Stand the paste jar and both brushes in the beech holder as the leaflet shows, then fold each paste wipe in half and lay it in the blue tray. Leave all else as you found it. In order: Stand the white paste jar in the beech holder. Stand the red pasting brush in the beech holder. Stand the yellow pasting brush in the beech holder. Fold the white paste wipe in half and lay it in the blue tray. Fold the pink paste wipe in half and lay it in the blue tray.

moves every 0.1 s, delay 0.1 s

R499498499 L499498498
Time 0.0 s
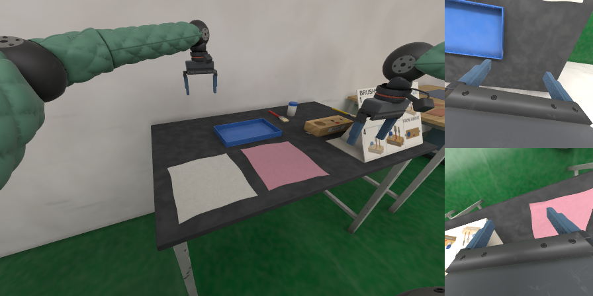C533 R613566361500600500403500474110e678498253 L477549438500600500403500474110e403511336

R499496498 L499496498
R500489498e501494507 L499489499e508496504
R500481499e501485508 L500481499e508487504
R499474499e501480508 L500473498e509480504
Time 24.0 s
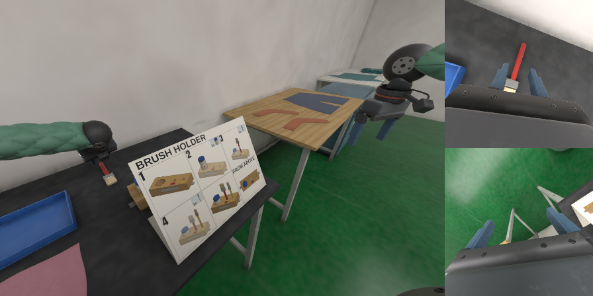C533 R613566361500600500403500474110e679498254 L371605390451576543566500575042e319532272

L499527501501503500500
L500519499
L499509498
hold
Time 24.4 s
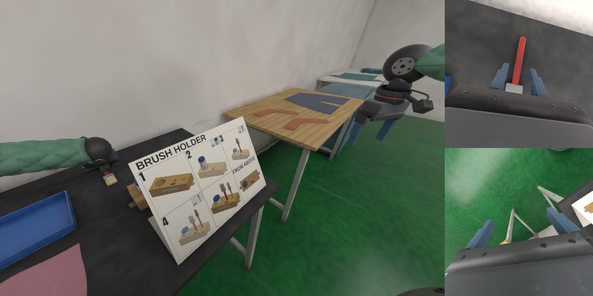C533 R614566361500600500403500474110e679498253 L369617391453574548572500570042e319537272

hold
L500499499
hold
hold
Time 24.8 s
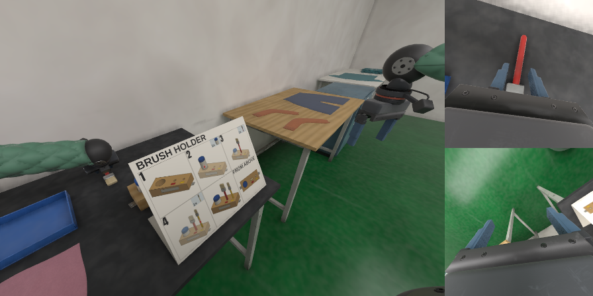C533 R614566361500600500403500474110e679498253 L369618391453574548572500570042e318538272

hold
L500498499
hold
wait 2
L500505499
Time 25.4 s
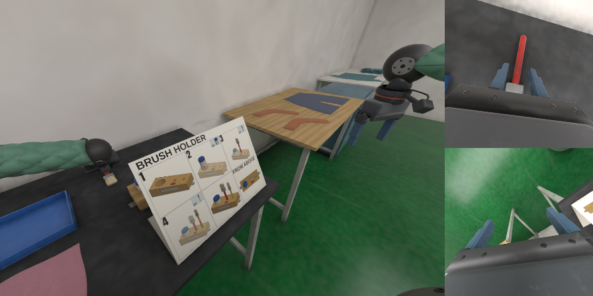C533 R613566361500600500403500474110e679498253 L370618391453574548572500570042e318538272

L501512499
L501515498
L501513498
L500507498
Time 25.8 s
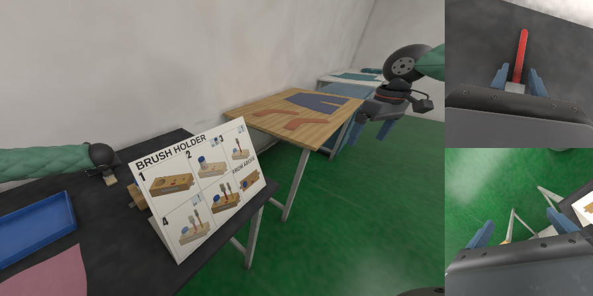C533 R613566361500600500403500474110e679498253 L370623391453574548572500570042e319540273

hold
L500499499500500500460
L500499499500500500460
L500499499500500500464
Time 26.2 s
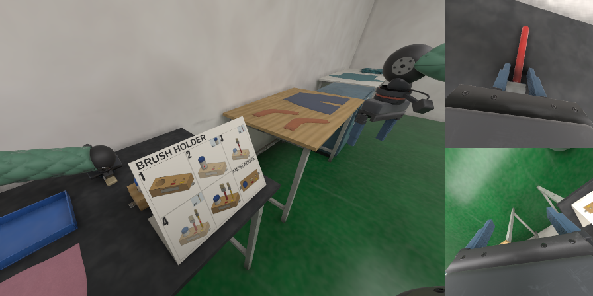C533 R613566361500600500403500474110e679498253 L370624391453574548572500570025e319541273

L499499499
hold
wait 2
L499487499
L499473499e501486498
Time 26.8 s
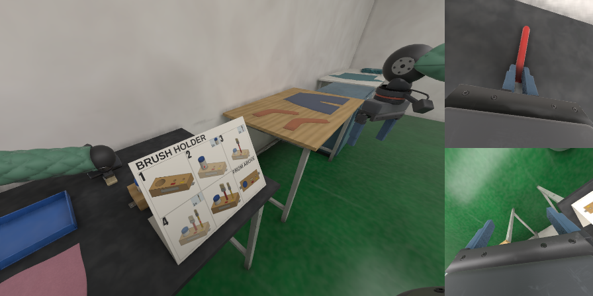C533 R613566361500600500403500474110e679498253 L370624391453574548572500570015e319541273

L502460499499500499500
L506453498497499497500
L518456497491499491500
L531463496485500485500
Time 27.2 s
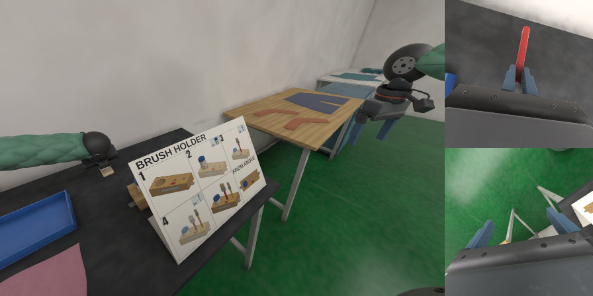C533 R614566361500600500403500474110e679498253 L371609390454576546572500570015e319533271

L542473495481500481500
L547479494478500478500e516489526
L549482493477500477500e517494529
L548481493477500477500e517498529
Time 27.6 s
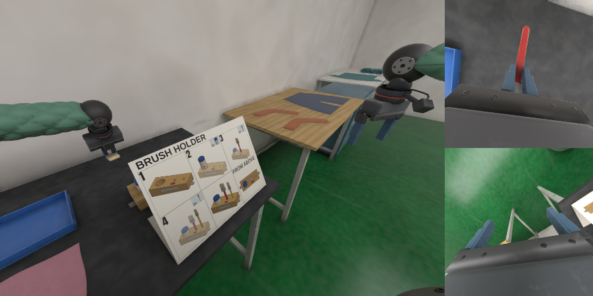C533 R613566361500600500403500474110e679498254 L388597389476594524571500570015e323527277

L549481492477501477500
L549480493478501478500
L549479493477500477500
L548478493477500477500e520513532
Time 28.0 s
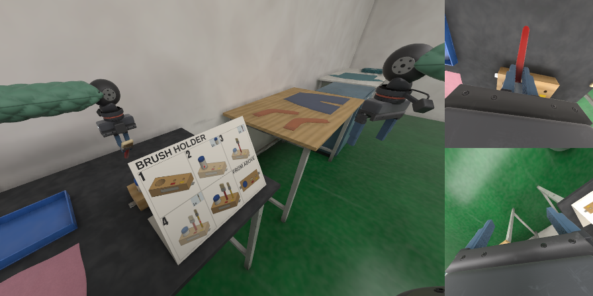C533 R613566361500600500403500474110e679498253 L408589386508599491572500569015e330528288

L549478493477500477500e521514532
L548478493478500478500e521519532
L546484491479500480500e519524529
L543492489481500482500e516526524
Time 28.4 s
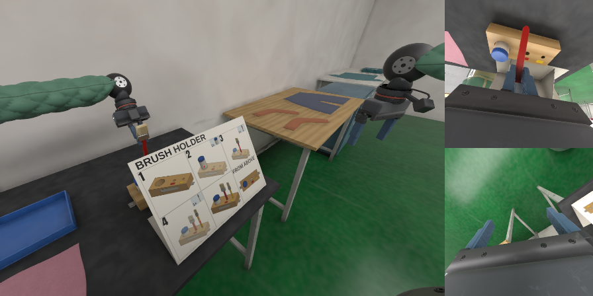C533 R613566361500600500403500474110e679498253 L429580383537584461572500569015e337533299

L532505487488500488500
L521514487494500494500
L511515489
L506511492
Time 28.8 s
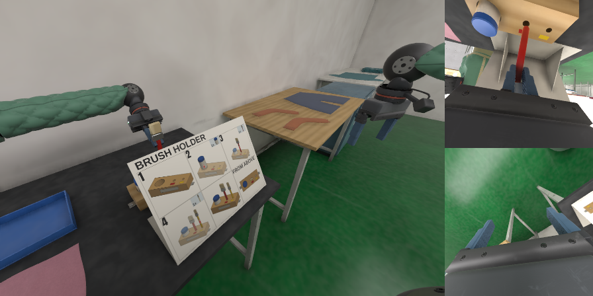C533 R613566361500600500403500474110e678498252 L443581378551567446572500569015e340541305

L503505495
L501501498
hold
hold
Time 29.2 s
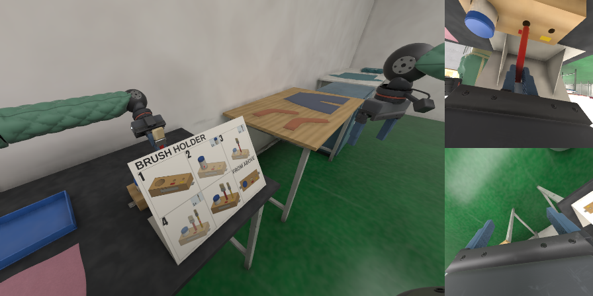C533 R613566361500600500403500474110e678498253 L445584377551567446572500569015e340543305

hold
hold
L499498498
L498498498
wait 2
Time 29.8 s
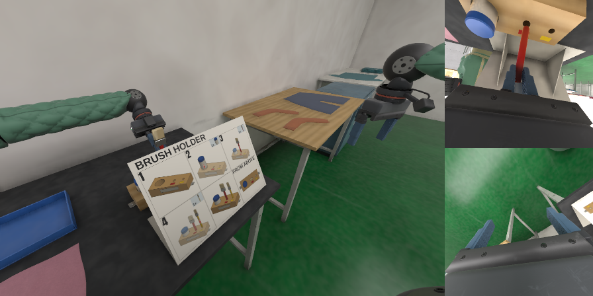C533 R613566361500600500403500474110e678498253 L445584376551567446572500569015e340543305

hold
L499502497e501501501
L499505496500499499500e501501501
L500506497e502505503
L500506497
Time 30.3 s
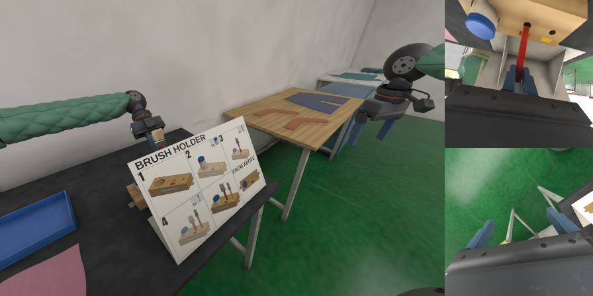C533 R613566361500600500403500474110e678498253 L444585376552567447572500570015e339543304

L502505496
L503505496
L503505497
L501506498501500500500
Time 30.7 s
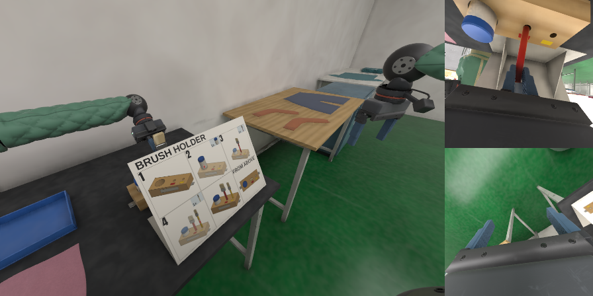C533 R613566361500600500403500474110e679498253 L445589375552567447572500570015e339545304

L499508498
L498511499
L498514499e503508504
L499515500e504507505
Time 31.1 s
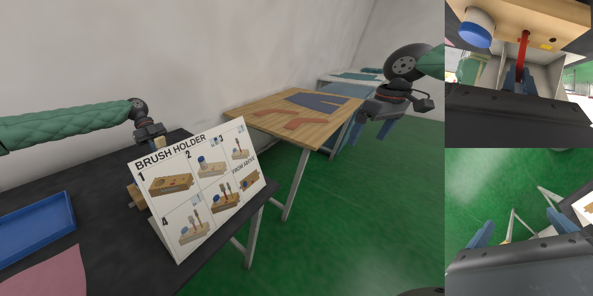C533 R613566361500600500403500474110e678498253 L445593375552567447572500570015e339547304

L500511499e504506505
L500507499
L499503499
L499500499
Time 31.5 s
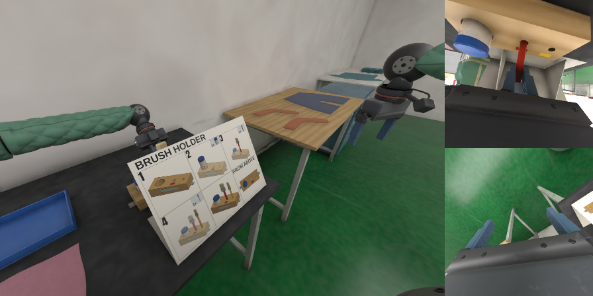C533 R613566361500600500403500474110e678498253 L446598375552567447572500570015e339549305

hold
hold
L499499499500500500521
hold
hold
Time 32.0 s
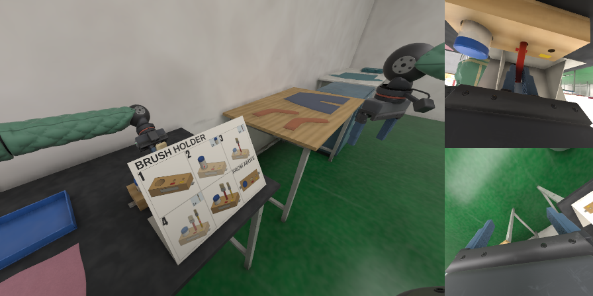C533 R613566361500600500403500474110e678498253 L445598375552567447572500570018e339549305

L500498498
L497494502
L490487508
L487481518502500502507e509490509
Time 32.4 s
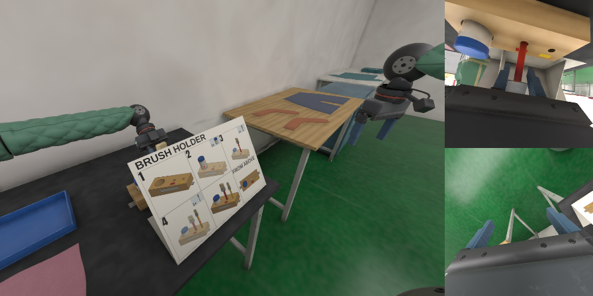C533 R613566361500600500403500474110e678498253 L445598376552567447572500570036e339549305

L488479530506500506500e516481515
L498484539512500511500e525477523
L512498542517500517500e533477529
L522507545521500521500e540473532
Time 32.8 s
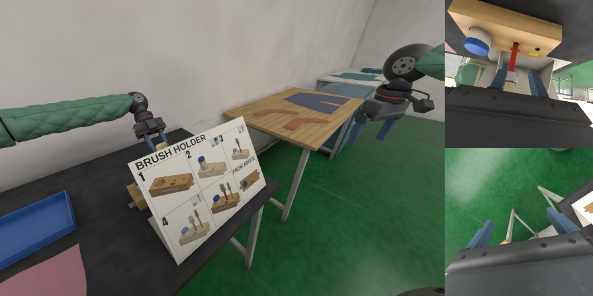C533 R613566361500600500403500474110e679498253 L441591388546575453572499570043e344542309

L524510544522500521500e542471530
L524510544522500521500
L524508545523500521500
L524508545523500522500e552475528
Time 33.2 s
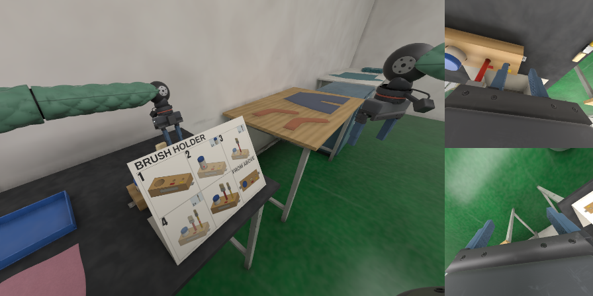C533 R613566361500600500403500474110e678498253 L451595407520596479572500569043e360529320

L524507545523500522500e557476528
L524506545523500521500e558481526
L524505545523500521500e562484525
L525504545523500522500
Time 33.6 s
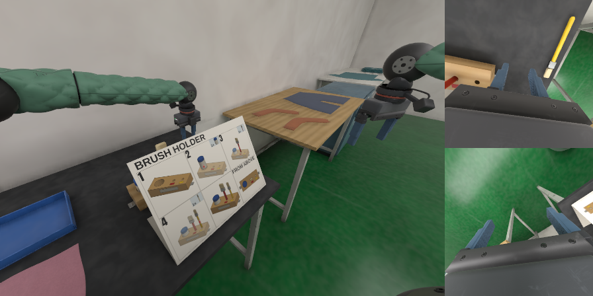C533 R613566361500600500403500474110e678498253 L461598426490599510572500570043e381519330

L524503543522500521500
L523509540521500519500
L518518532517500516500e559512519
L512527521512501511500e546519516
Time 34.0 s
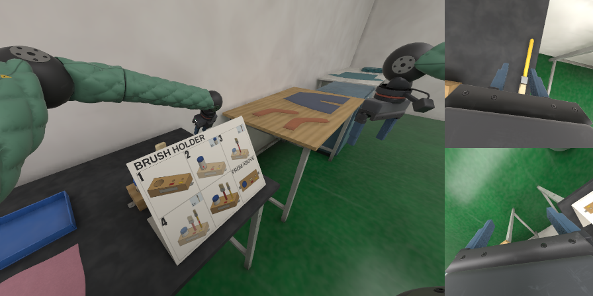C533 R613566361500600500403500474110e677498253 L471602445462584539572500570043e406515338

L506530510507501506500
L501528503
L500521499
L500511498501500500500
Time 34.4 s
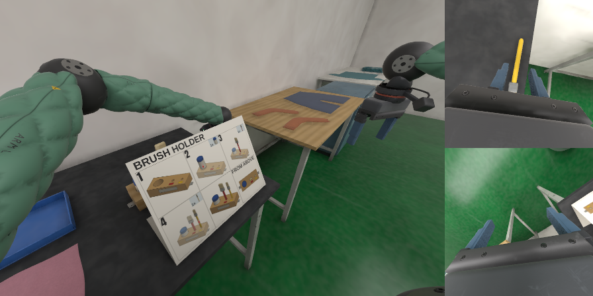C533 R612566361500600500403500474110e677497252 L475614451454575548572500569043e417521342

L500504498
hold
hold
hold
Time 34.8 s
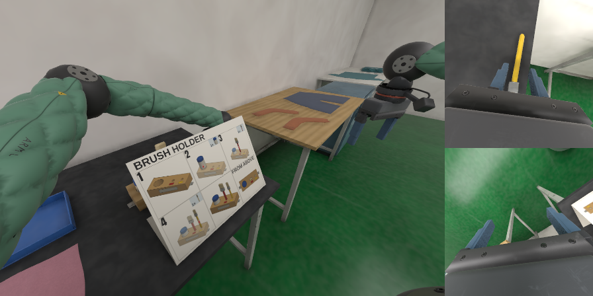C533 R612566361500600500403500474110e677498252 L475617451454574548572500569043e418523343

L499505498
L499512498
L499515498e509514505
L498512498
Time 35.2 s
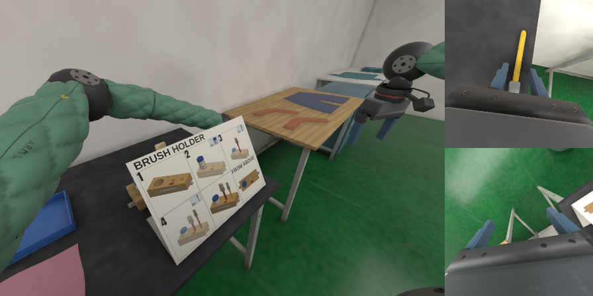C533 R612566361500600500403500474110e678498252 L475621451454574548572500570043e418525344

L499507498
hold
hold
L500500498500500500460
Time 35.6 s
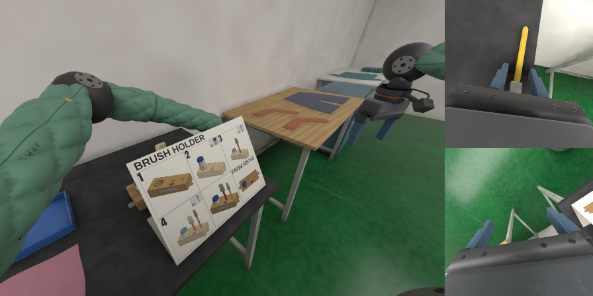C533 R612566361500600500403500474110e678498253 L474624451453574548572500569043e418526344

L500500498500500500460
L500500498500500500460
L499500499500500500480
hold
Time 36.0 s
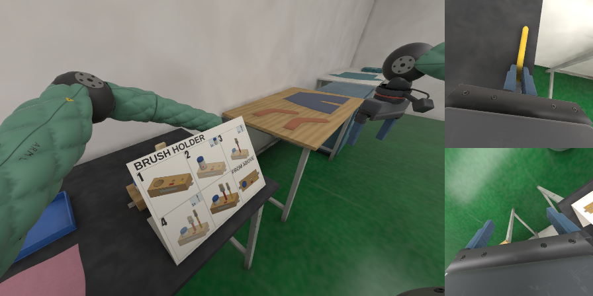C533 R612566361500600500403500474110e677498253 L475624451453574548572500569012e418526344

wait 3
L499487499
L499474499
L498459498499500499500e499485496
L497453494497500497500e494481494
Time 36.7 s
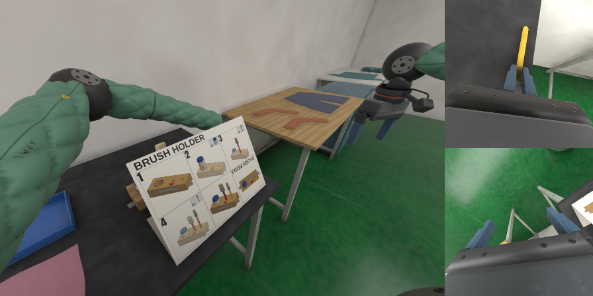C533 R612566361500600500403500474110e678498252 L475619451453574548572500569012e418524343

L493453483492499491500e478483491
L488462472485499485500e462491488
L483472465480500481500e452502487
L482479462478500479500e450511487
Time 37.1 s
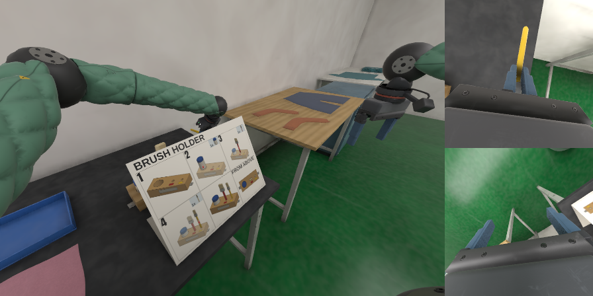C533 R612566361500600500403500474110e677498252 L472602444462584539572500570012e406514338

L482482459477500477500e451517488
L483481459477500477500e455521488
L484480458477500478500e459524488
L484480458477500478500e463525488
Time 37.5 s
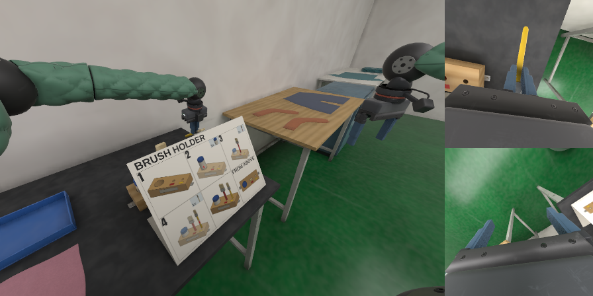C533 R613566361500600500403500474110e678498252 L465593428492599509572499570012e384518331

L484479459477501478500e467527489
L483478458477501477500e468531489
L482476458477500477500e469532488
L483477459477500478500e473530488
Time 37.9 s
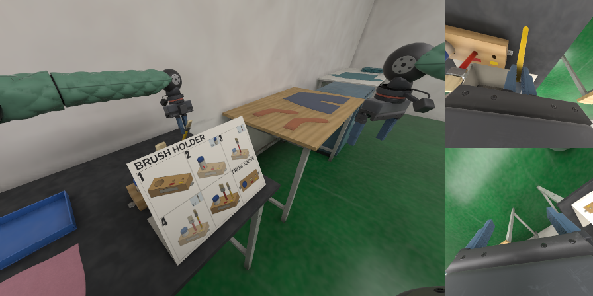C533 R613566361500600500403500474110e678498252 L459584411523595477572499569012e366527324

L486482458477500479500e475532488
L491491460480501481500e479534490
L499504468487501487500e487530495
L506514478493500494500e495521499
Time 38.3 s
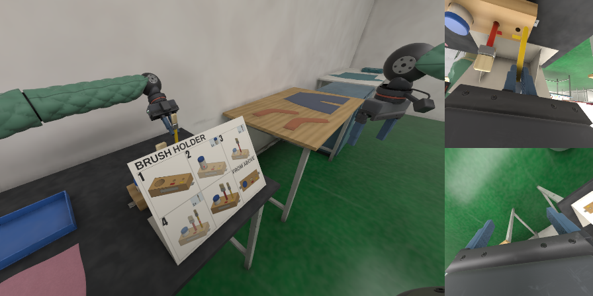C533 R613566361500600500403500474110e678498253 L453577394548573451572499569012e354538317

L509516486
L507511492
L502505495
hold
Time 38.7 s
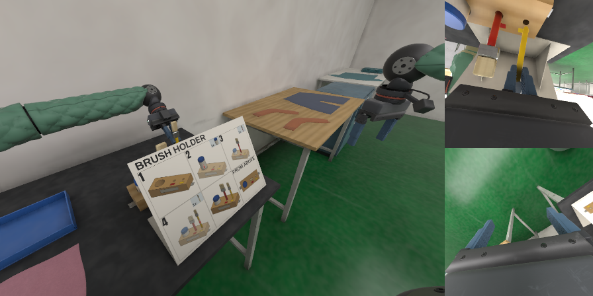C533 R613566361500600500403500474110e678498252 L456583388552567447572500569012e351544316

hold
L500499499
hold
hold
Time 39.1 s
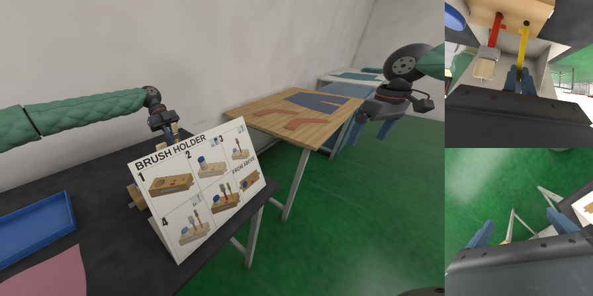C533 R613566361500600500403500474110e678498253 L456584388552567447572500570012e351545316

hold
L500499499
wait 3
L499501498
L499504498
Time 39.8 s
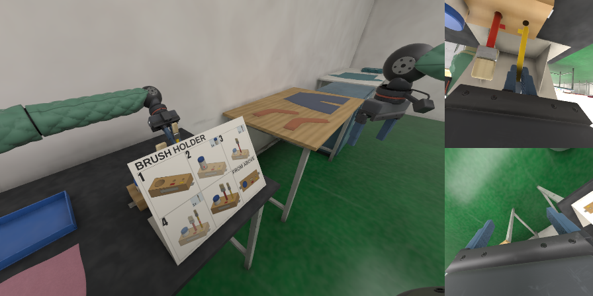C533 R613566361500600500403500474110e678498253 L456584388552567447572500570012e351545316

L499505498
L499505498
L501505496
L503505495
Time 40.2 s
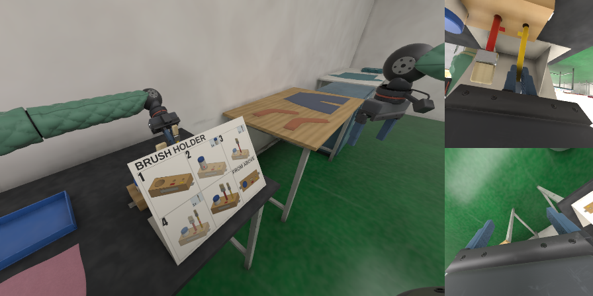C533 R613566361500600500403500474110e678498253 L456586388552567447572500570012e351546316

L503505496e505501504
L501506498
L499508499
L498511500
